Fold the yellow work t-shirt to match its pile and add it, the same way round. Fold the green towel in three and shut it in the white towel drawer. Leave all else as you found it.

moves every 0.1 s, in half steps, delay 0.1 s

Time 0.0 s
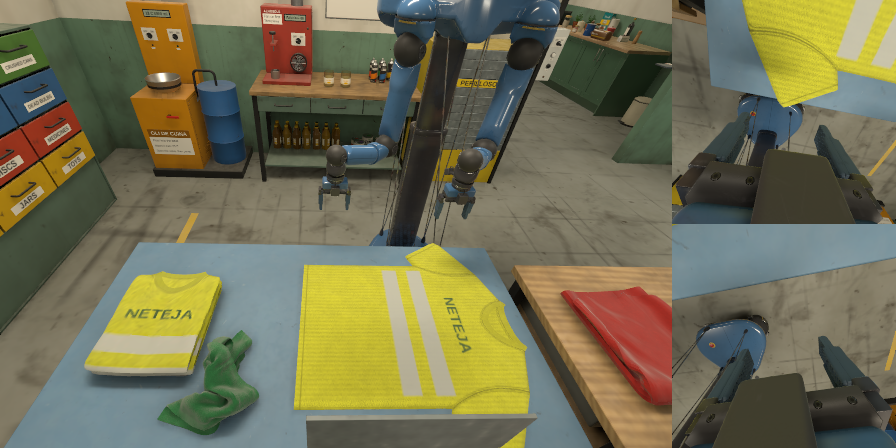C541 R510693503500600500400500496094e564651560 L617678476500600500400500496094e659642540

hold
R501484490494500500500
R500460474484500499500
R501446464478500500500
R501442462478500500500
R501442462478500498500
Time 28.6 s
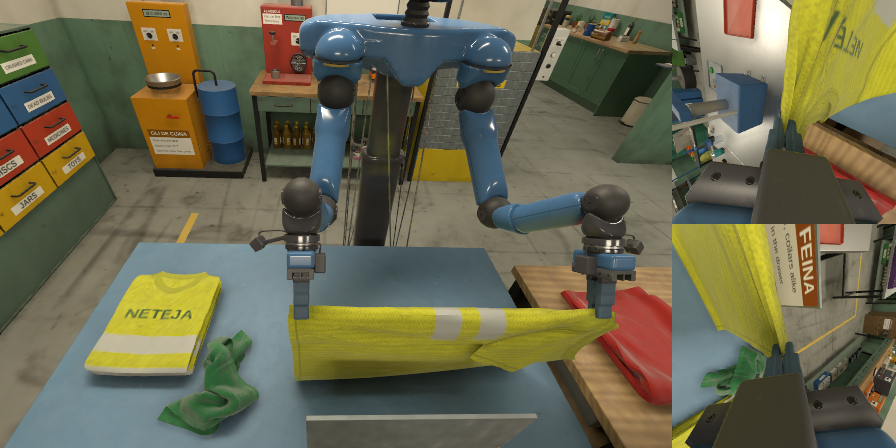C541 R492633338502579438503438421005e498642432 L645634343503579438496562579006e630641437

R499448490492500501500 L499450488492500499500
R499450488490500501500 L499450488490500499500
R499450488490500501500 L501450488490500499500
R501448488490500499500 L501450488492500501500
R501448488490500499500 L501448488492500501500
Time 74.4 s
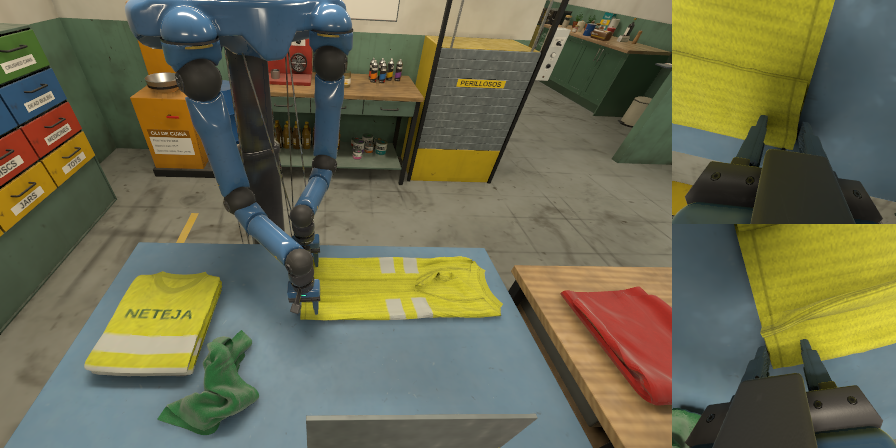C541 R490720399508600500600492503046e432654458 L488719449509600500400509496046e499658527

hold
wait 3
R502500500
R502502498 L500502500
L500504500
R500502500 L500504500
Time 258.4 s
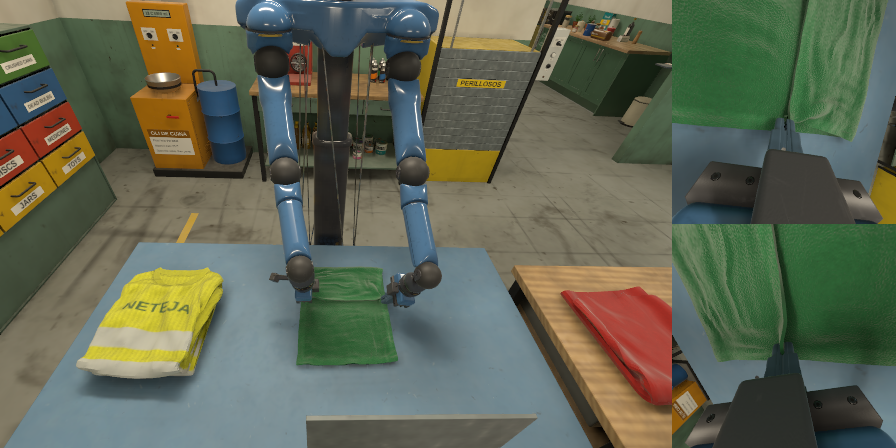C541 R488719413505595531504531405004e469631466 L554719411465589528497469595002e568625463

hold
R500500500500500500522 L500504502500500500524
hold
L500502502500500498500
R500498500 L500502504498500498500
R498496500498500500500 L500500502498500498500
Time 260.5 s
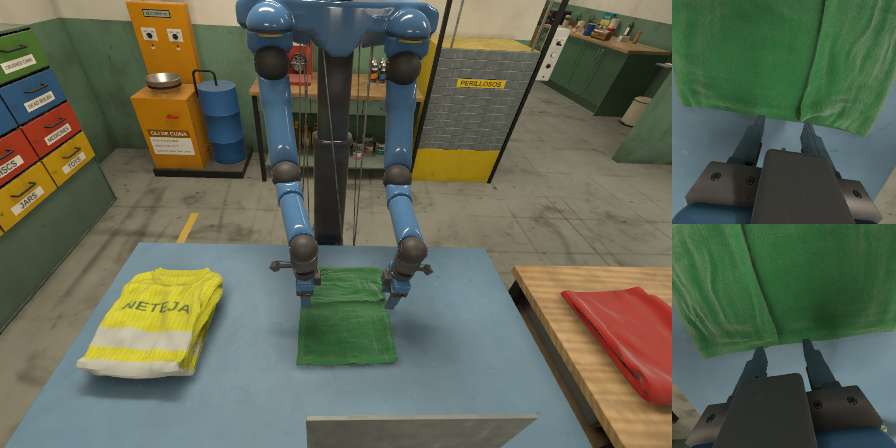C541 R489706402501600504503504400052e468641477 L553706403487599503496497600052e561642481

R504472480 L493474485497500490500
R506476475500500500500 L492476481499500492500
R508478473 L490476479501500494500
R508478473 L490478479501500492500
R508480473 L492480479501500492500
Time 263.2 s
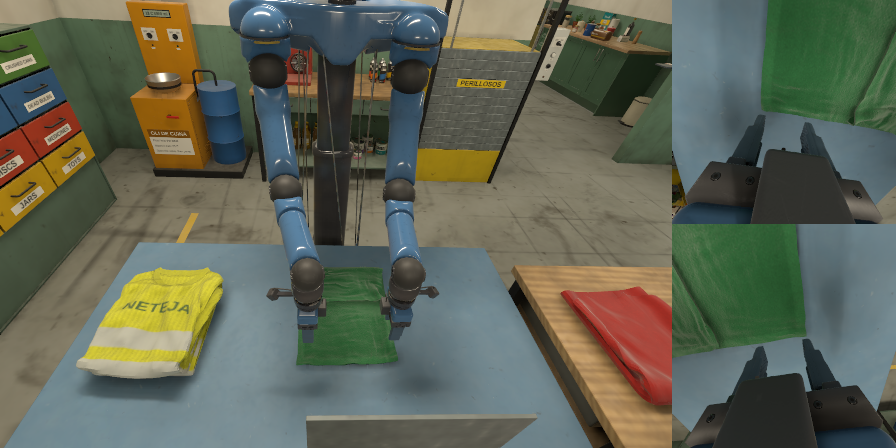C541 R493696367500600501504501400052e472634445 L551696370500600501496499600052e558637451

B506500500
hold
hold
R500498504 L500498504
R500510502e500510500 L500510502e500510500
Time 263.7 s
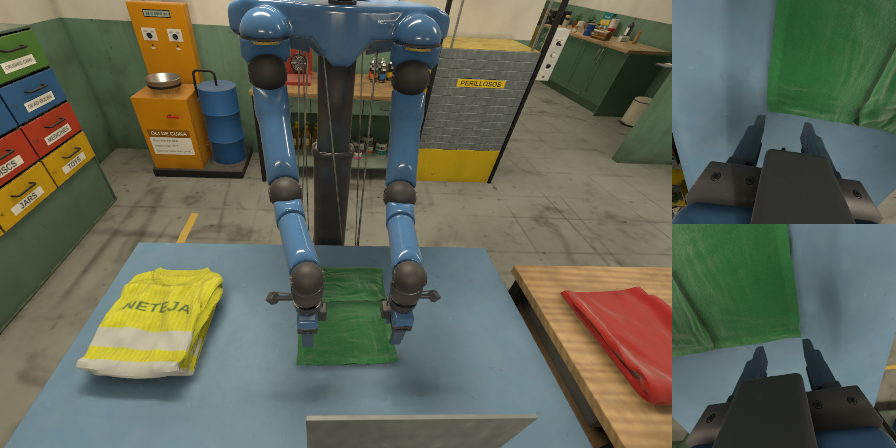C541 R493696365500600501504501400052e472634442 L551696368500600500496500600052e558637448

R500528498e500528500 L500528498e500528500
R500540498e500540500 L500540498e500540500
R500540498e500542500 L500540498e500542500
R500532500e500536500 L500532500e500536500
R500516502e500520500 L500516502e500520500
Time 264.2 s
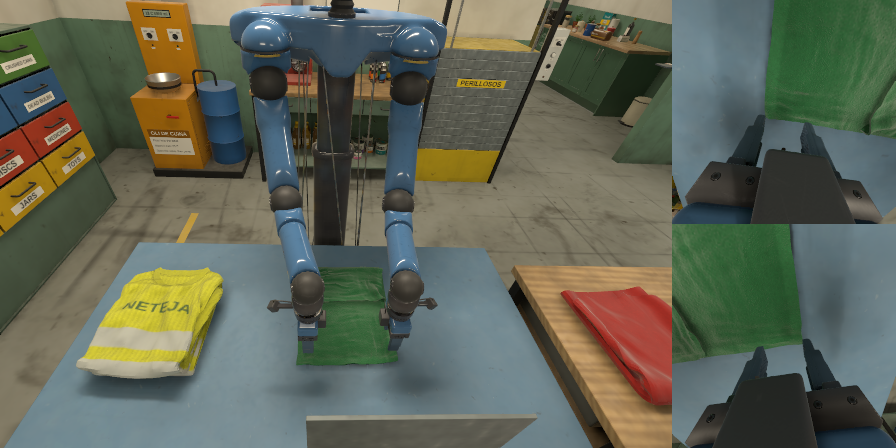C541 R493705365500600501504501400052e472641442 L551705368500600501496499600052e558645448

hold
hold
hold
hold
R498514500 L500514500
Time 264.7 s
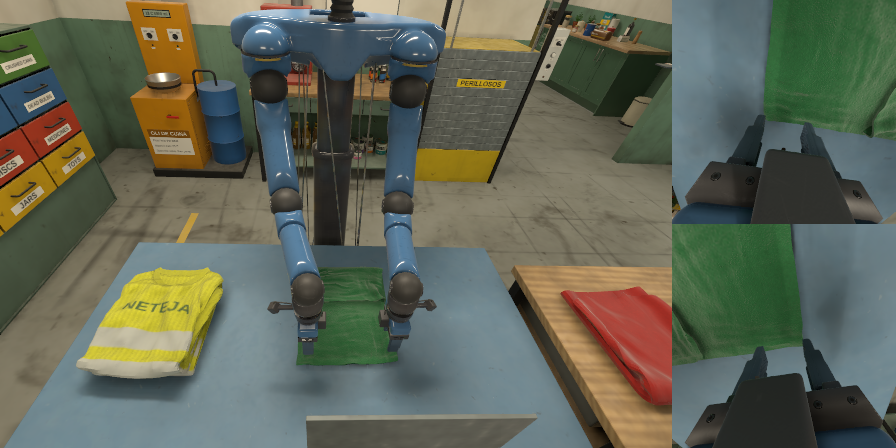C541 R493706365500600500504500400052e472644442 L551706368500600500496500600052e558647447

R498528502 L500528502
R500534500 L500532502
R500534500 L500532500
R498532500 L500532500
R498532500 L500532500
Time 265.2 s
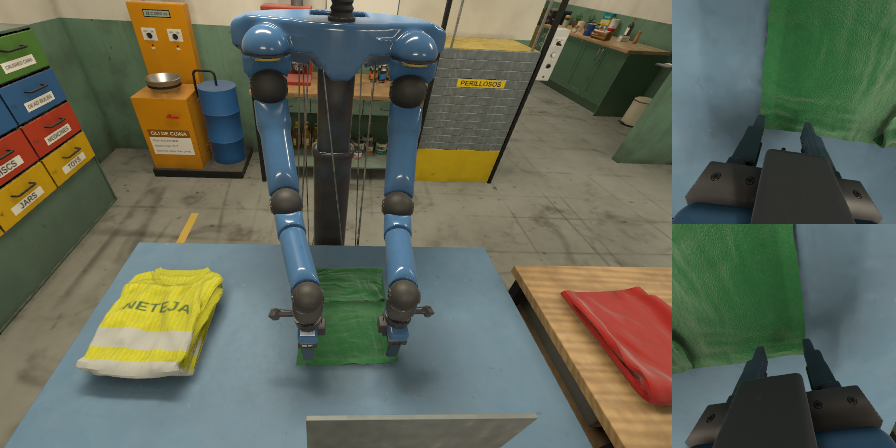C541 R493714365500600501504501400052e472643441 L551714368500600501496499600052e558647447

R500532500 L500532500
R500530500 L500528500
R500518502 L500516502
hold
L500500502
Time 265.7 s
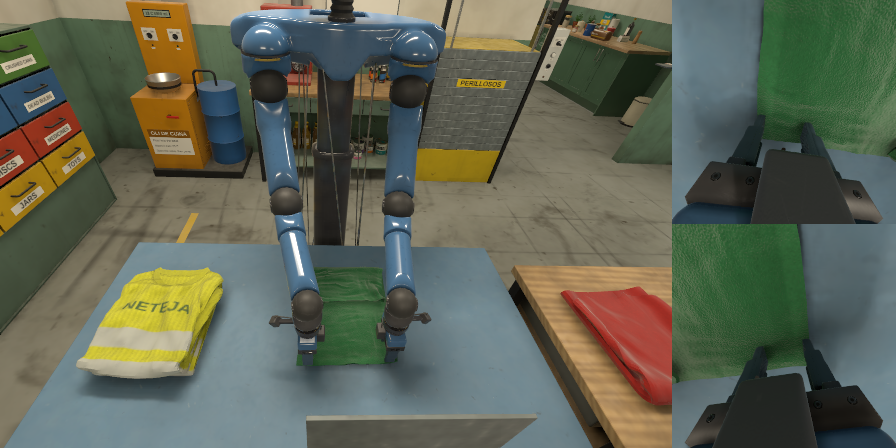C541 R492721365500600501504501400052e472641439 L551721368500600501496499600052e558646446

hold
hold
hold
L498500498
L498498498
hold
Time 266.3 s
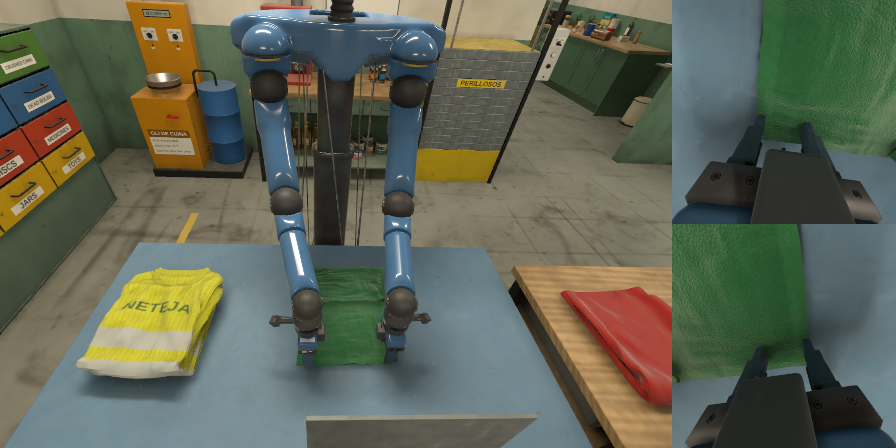C541 R492721365500600501504501400052e472642439 L551721368500600500496500600052e558646446

hold
hold
R500500500 L500502500
R500502500 L500504500
R498502500 L500504500
L500504500
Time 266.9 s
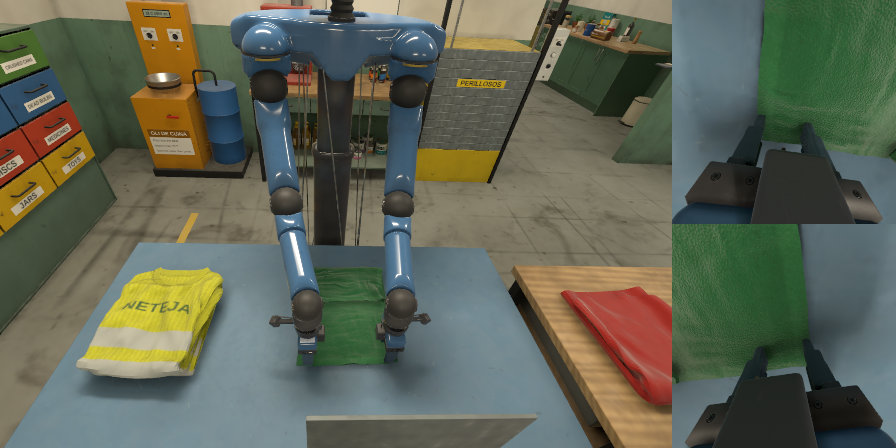C541 R492721365500600501504501400052e472641439 L551721368500600501496499600052e558645445

R500502500 L500506502
L500506502
R502502500
R500504500
R500504500
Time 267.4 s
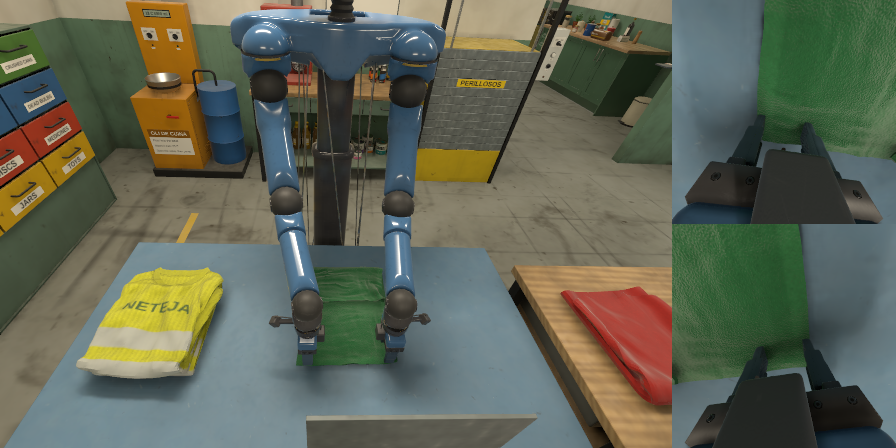C541 R492722365500600500504500400052e472641439 L551722368500600500496500600052e558645445

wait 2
R500504500
R500504502500500500490 L500504502500500500490
R500504504500500500490 L500504506500500500490
R500504506500500500490 L501506508500500500490
R499504508500500500490 L501506508500500500490
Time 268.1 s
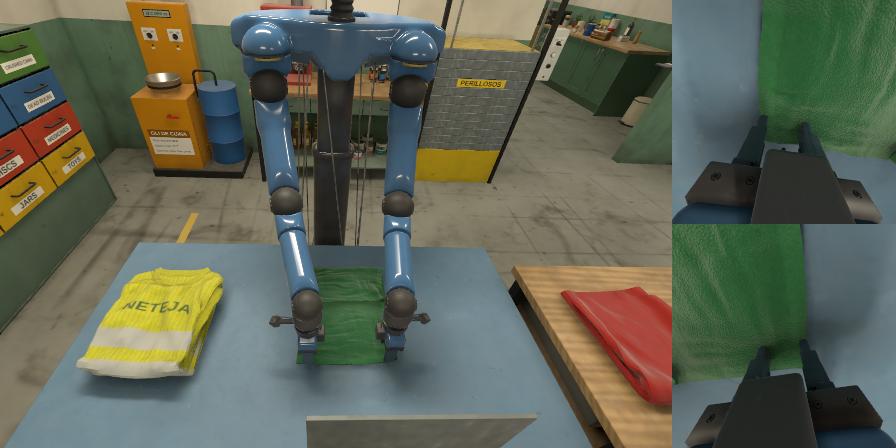C541 R492722365500600500504500400042e472642439 L551722368500600500496500600042e558646446

R499506510500500500490 L501504508502500500490
R499506510500500500490 L499506510502500500490
R499506510502500500490 L499506510500500500490
R499506508502500500490 L501506510500500500490
R499506508500500500490 L501506510502500500490
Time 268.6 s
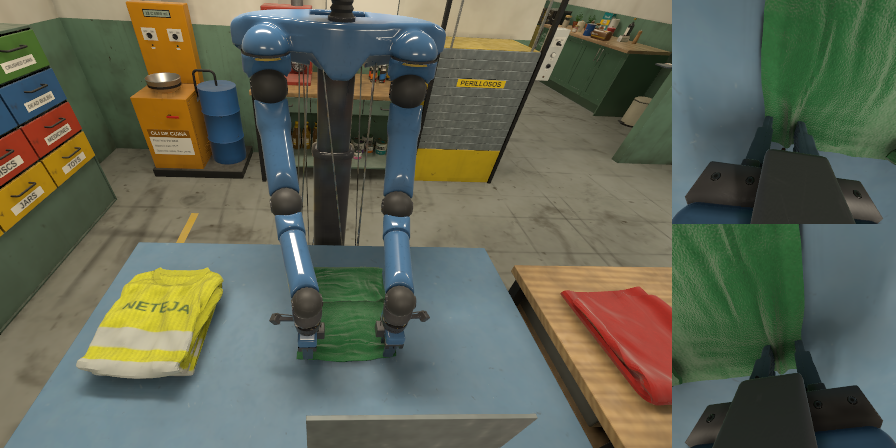C541 R492722367500600500504500400022e472644442 L551722370500600499496501600032e558648448

R499506508500500500490 L501506510502500500490
R499506510502500500490 L499506510
R499506508502500500493 L499508508500500500490
R499506508500500500494 L501508508502500500490
R499506508 L501508508502500500493
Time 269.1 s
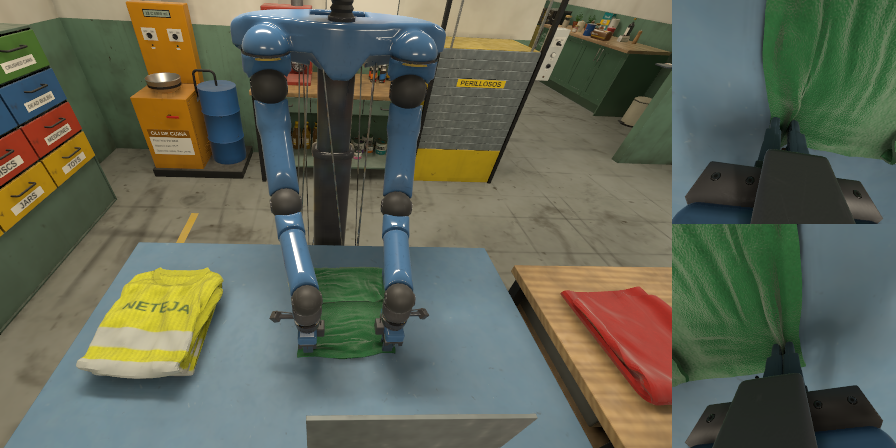C541 R492722369500600500504500400005e471646444 L550722372500600500496500600013e558649450

R499506508 L501508508502500500494
hold
R500508504502500502490
hold
hold
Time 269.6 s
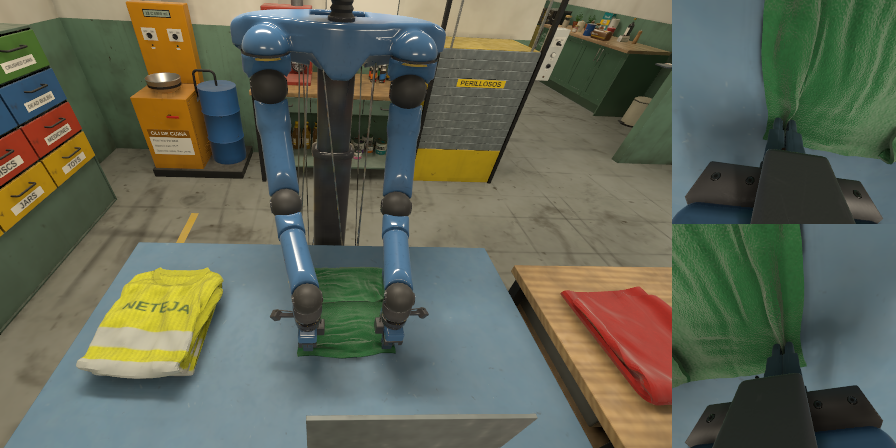C541 R492722370500600499504499400004e471647445 L550722372500600500496500600006e558650451

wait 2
R499492506498500500500 L501492508498500500500
R499478512496500498500 L501478512494500500500
R499468516494500499500 L501468514492500501500
R500462520494500500500 L499464518494502500500
R500464522494500500500 L498464522494502499500
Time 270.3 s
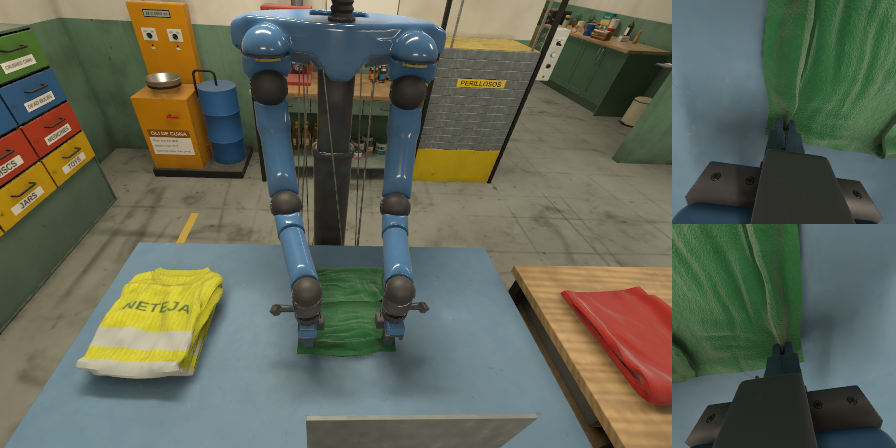C541 R492718371500600496504496400004e470652451 L551718374500600496496504600006e558654456

R500466522494500499500 L500466522492500499500
R500464524490500499500 L500466524490500501500
R498462528488500499500 L498464528488500499500
R499462534488500499500 L499462534488500499500
R499462540486500501500 L499460540488500499500
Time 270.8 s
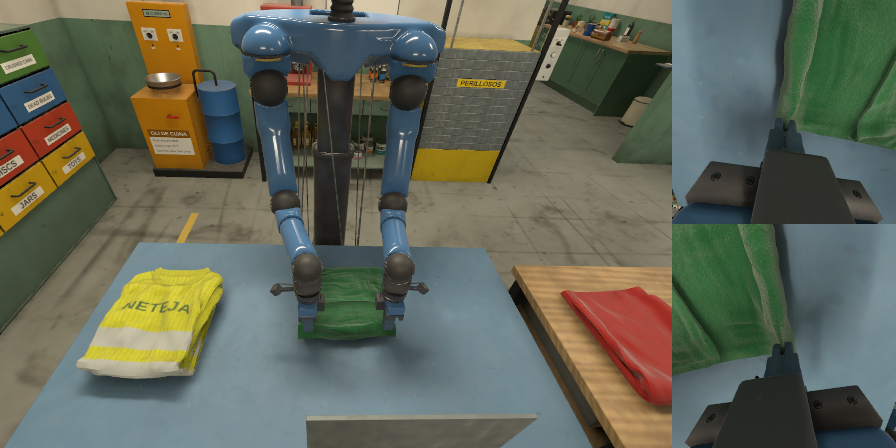C541 R492708378501599488504488401004e468658461 L550708381500599487497513599006e559660467

R497466542486500501500 L497466542486500499500
R497472542486500499500 L497472542486500501500
R499476542486500499500 L499476542486500501500
R500480544486500499500 L500480544486500499500
R498484546486500499500 L498484546486500499500
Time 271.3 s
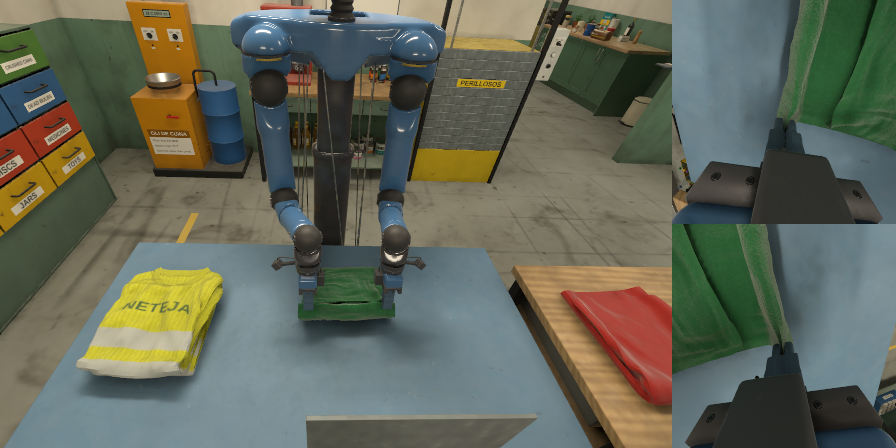C541 R491699390501597475503475403004e465665477 L550699392500597474497526596006e560666483

R498486546484500499500 L498486546486500499500
R498490546484500499500 L498490548486500499500
R498494546484500499500 L498494548484500499500
R500498548484500499500 L498498548484500499500
R500504548482500499500 L498504546484500499500
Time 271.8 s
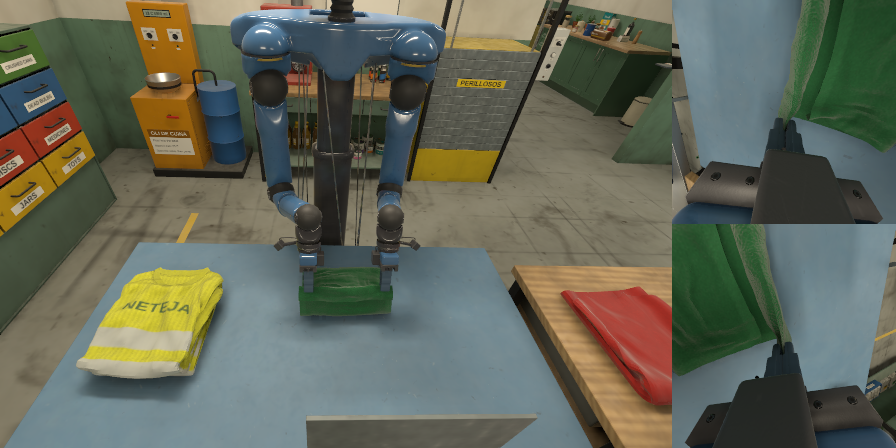C541 R491695403502592461503461408004e459669494 L549695405501592460497540592006e562669503

R498508546482500499500 L500510546482500499500
R498512546482500499500 L500512546482500499500
R500514544482500499500 L498514544482500499500
R499518540482500499500 L497516542482500499500
R497520536484500499500 L499518538484500499500
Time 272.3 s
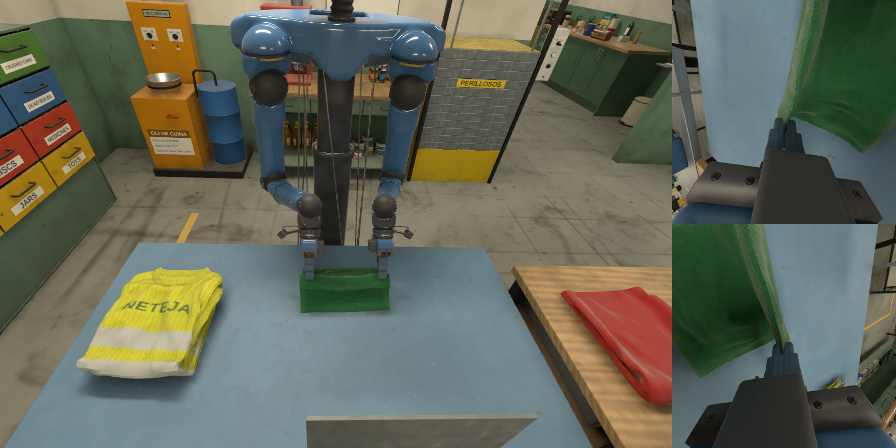C541 R491698416502584446503446416004e449668513 L549698418502584446497554584006e568667525

R497522534486500499500 L499522534486500499500
R499524532486500499500 L499526532488500501500
R500528530486500499500 L498528530488500501500
R500528526488500499500 L500528526488500499500
R500526522488500499500 L500528522488500499500
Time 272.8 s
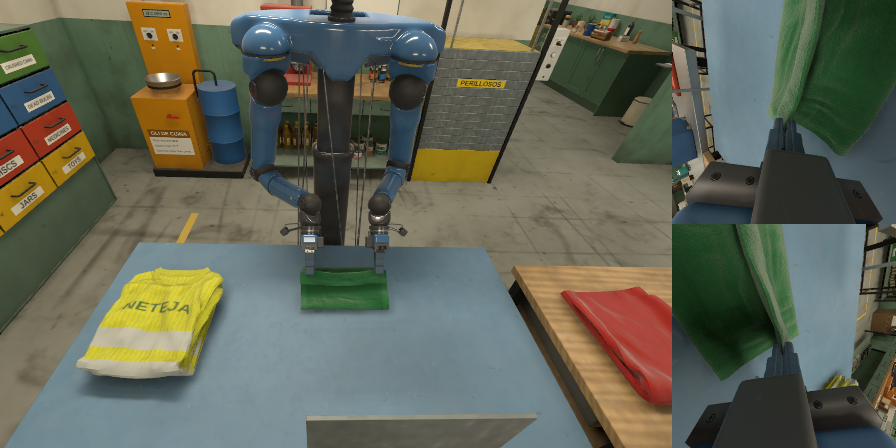C541 R490704425503576435502435424004e437664524 L548704428502576435497565576006e577661540

R498526520490500501500 L500526520490500499500
R499524518492500501500 L499526518492500501500
R499524516494500499500 L499524516494500500500
R499524514494500499500 L499524516496500498500
R499524512494500500500 L501522512494500499500
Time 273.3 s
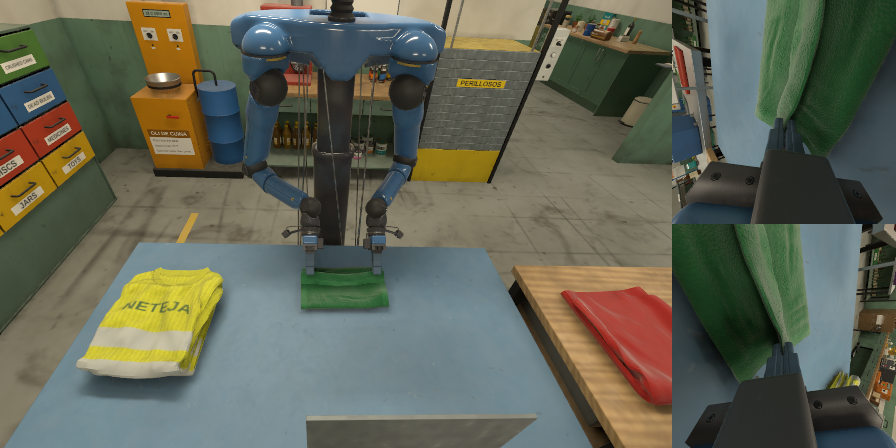C541 R490711430503570429502429430004e429662526 L548712433502570428497572570005e584658545

R501520510494498500500 L501520508494500500500
R500512506 L500512506
hold
hold
L500500500
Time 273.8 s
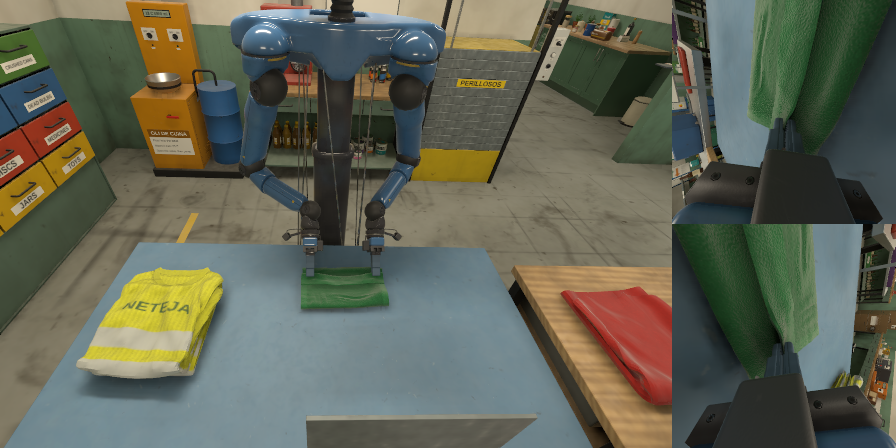C541 R490716432504568427503426432004e427661525 L548716435503567426498574567005e586657545

hold
hold
R500498498
R498498498498502500500
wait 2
R500498506 L499498506
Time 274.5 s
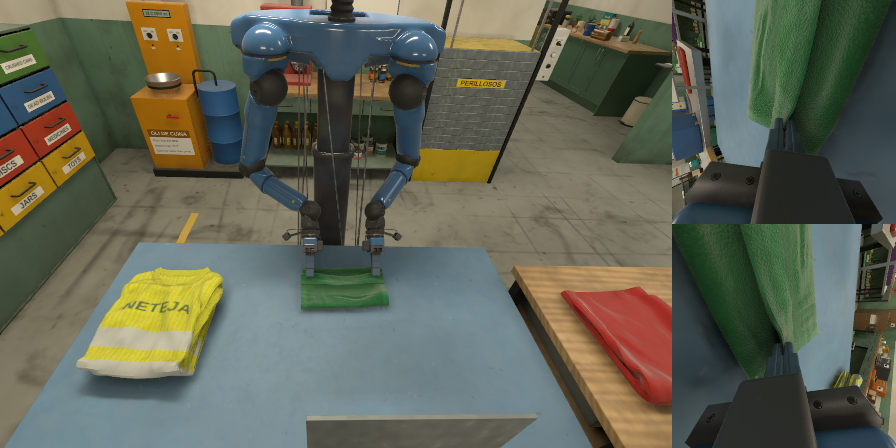C541 R490716432503567426502426433004e427661525 L548716435503567426498574567005e586657545

R501496510 L499496510498500500500
R501494510 L499494510
R501494508500500500518 L499494506498500500517
hold
R500498500 L500498502
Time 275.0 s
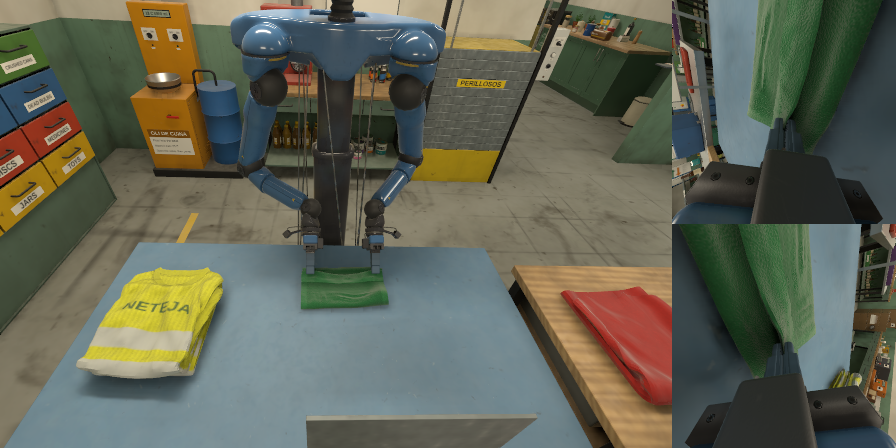C541 R490715434503568426502426432004e425661525 L548715437503567425497575566005e589656546

L500496500
R500496500
hold
R500498500 L500498500
R500498500 L500496500
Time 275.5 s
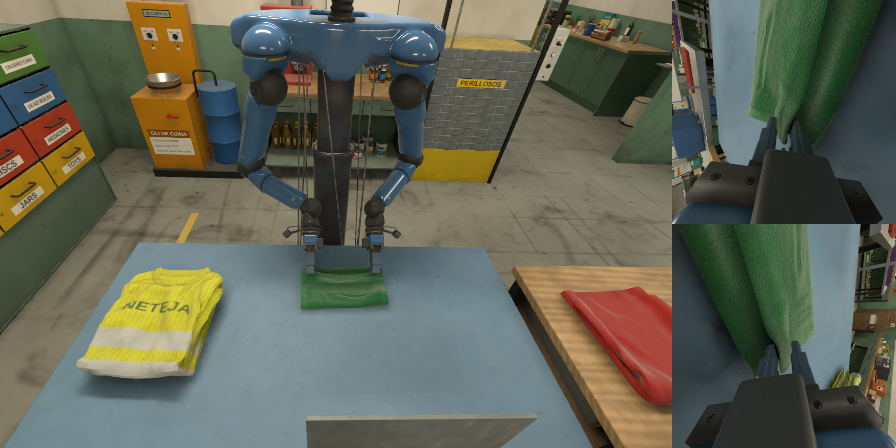C541 R490714434503567426502426433022e425661525 L548714437503566425498575566022e589656546

R500496500 L500496500
R498496504 L500498504502500500500
R499496510502500500500 L499498510504500500500
R499496516504500500500 L499496518506500500500
R500498522506500501500 L500496524
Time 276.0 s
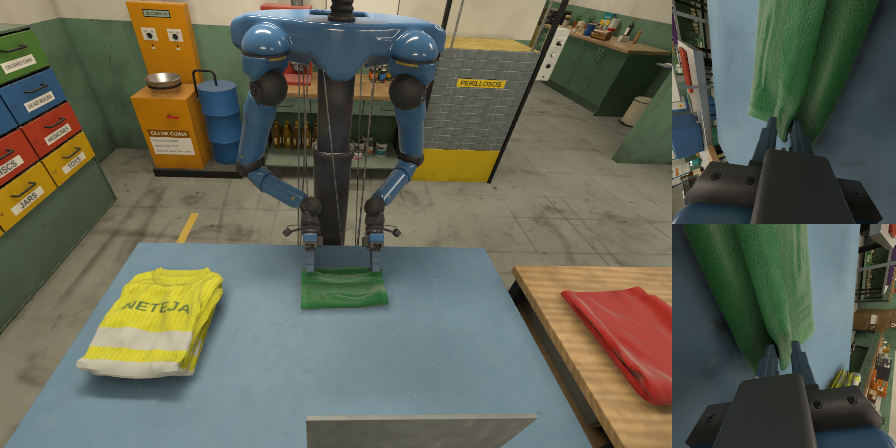C541 R490713436503569427502427431022e424660525 L548713439503569427498573568022e590655546

R500496526 L498496526504500500500
R498494528504500500500 L498496526506500500500
R498494526506500500500 L500494524
R500494522506500500500 L500492522506500501500
R500490520512498501500 L500490522512500501500
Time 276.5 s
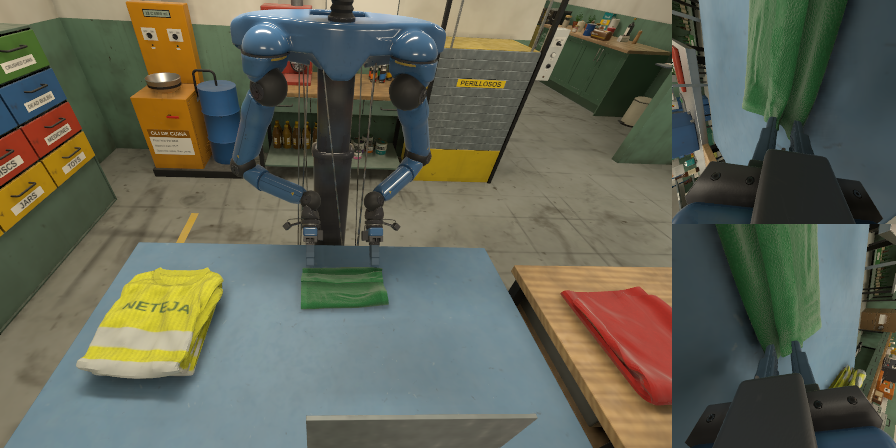C541 R489712442503572430502430428022e420659523 L548712445503571430498570571022e597653545

R500486520518498501500 L500486520518500501500
R499480518520500500500 L499480518520500500500
R499474518520500500500 L499474516520500500500
R499470516522500500500 L497470516522500500500
R499470514520500502500 L499470514520500500500
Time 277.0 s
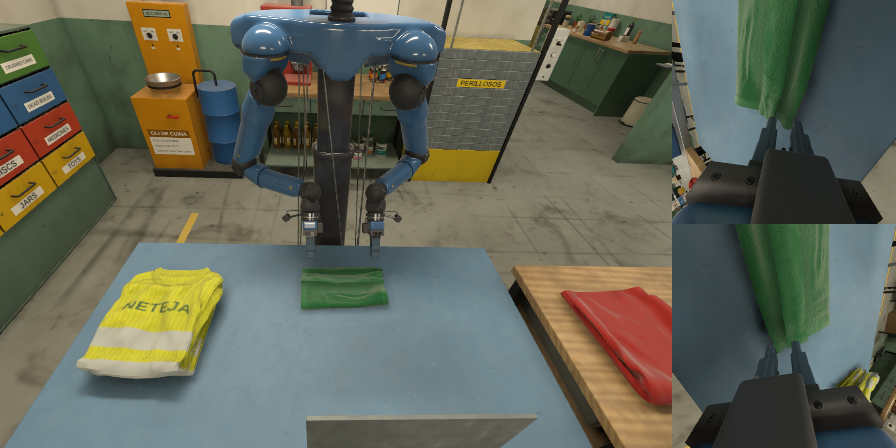C541 R489706448503584446503446416022e422659525 L548706451502584445497555584022e593653548

R501482508512500501500 L499482508512500501500
L500494504
hold
hold
R508500481510502501500 L492502481510500499500
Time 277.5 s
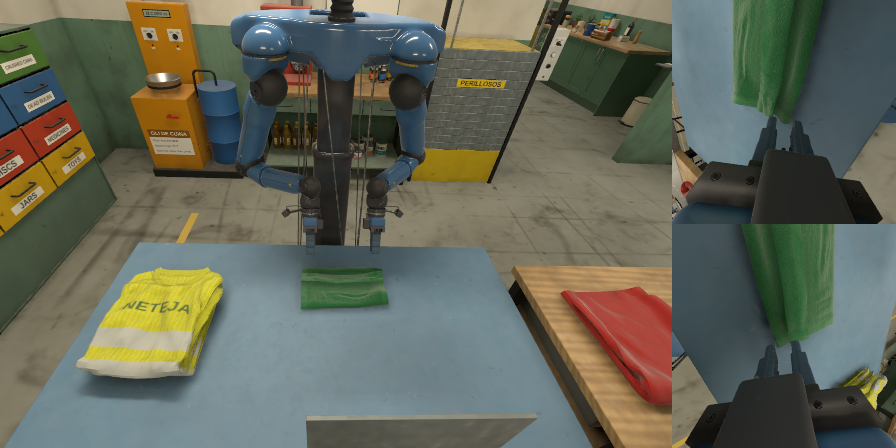C541 R489704449503587450504450413022e424660525 L548703452502586450497550586022e591654548

R515502463518502503500 L487504459520500500500
R516504454522500502500 L486504451522500502500
R516506456522500500500 L486506453522500502500
R515506459522500500500 L488506455522500500500
R511504461522500502500 L491504459522500500500
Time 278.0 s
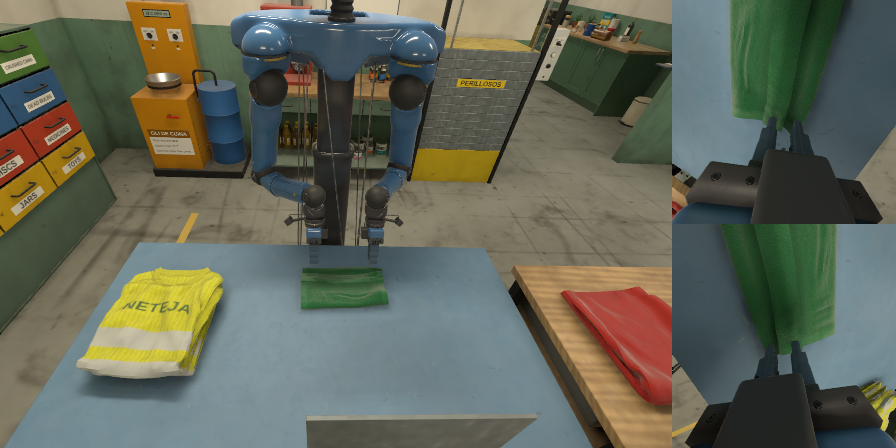C541 R493705439501594466503466406022e440666520 L544705441501594466497534594022e576663536

R509504463522500502500 L495504460524498500500
R507504463522500500500 L497504460522498500500
R503506462518502501500 L499506462518500501500
R501508462516502501500 L501508464516500501500
R501510464516500501500 L501510464516500501500
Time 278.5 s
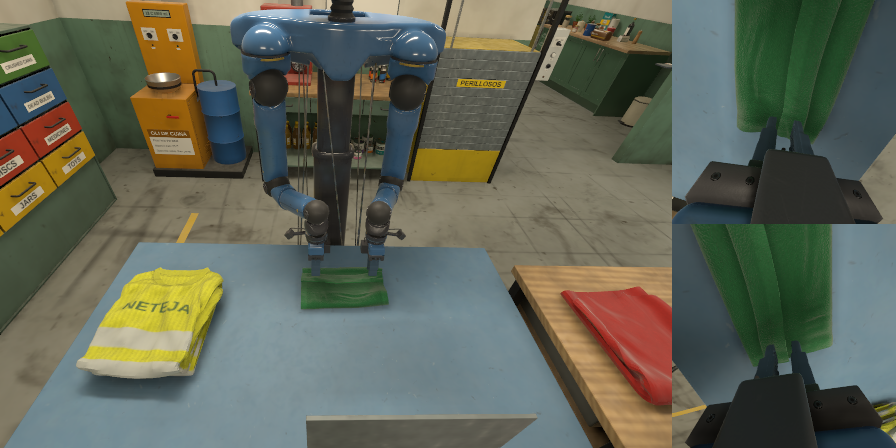C541 R495706428500599486503486401022e454669504 L543707430501599486496514599022e566669515

R501512466514500501500 L501512464514500501500
R501514468514500501500 L501514466514500501500
R502514470514500501500 L502514470514500501500
R500508480 L501508482
L500502494502500500500
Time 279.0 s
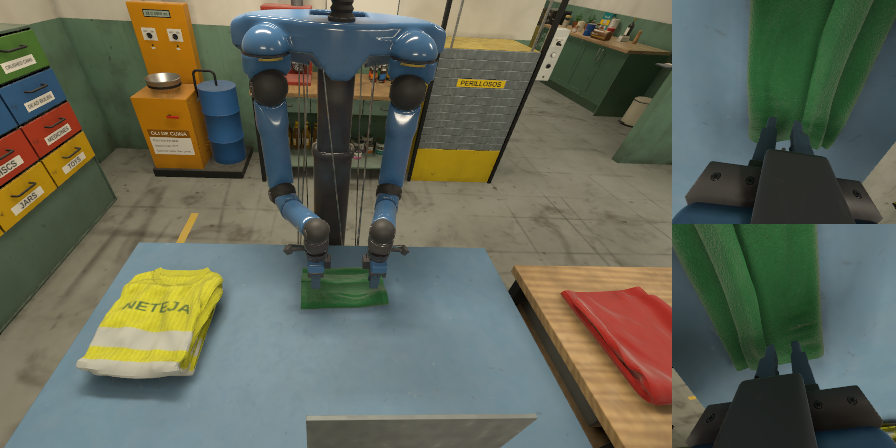C541 R495710419500600500503500400022e461668490 L544710421500600500496500600022e561669498

hold
hold
hold
hold
R500508502500500500486 L500508504500500500486
